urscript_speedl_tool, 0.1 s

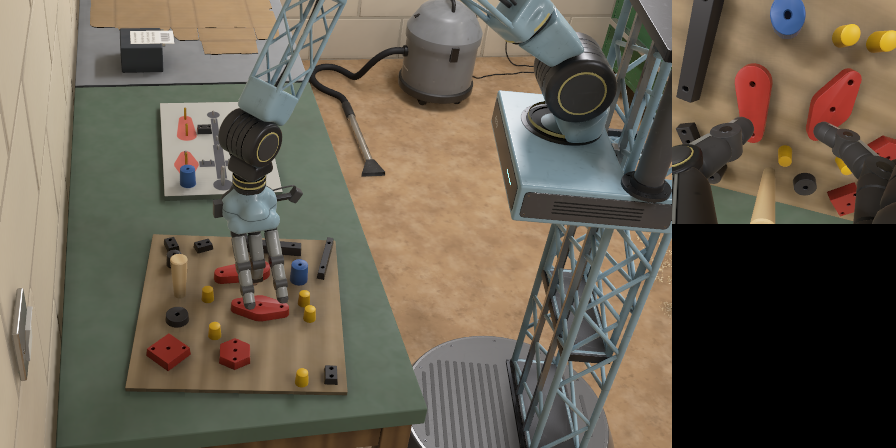R -76 1088 1283, 0 100 1, 35 1 -94, 63, tips 0 -44 176, 30 124 157, 0 42 178, -30 123 159. Base. Camera 2031, 5 61 79, 100 -9 0

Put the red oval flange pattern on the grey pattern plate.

speedl(in_tool([0.011, 0.161, 0.049, 0.00, 0.00, 0.00]), a=5)
rq_move(148)
set_thumb([0.000, 0.000, 0.000])
set_index([0.000, 0.000, 0.000])
set_middle([0.000, 0.000, 0.000])
set_ring([0.000, 0.000, 0.000])
set_base([0.000, 0.000, 0.00])
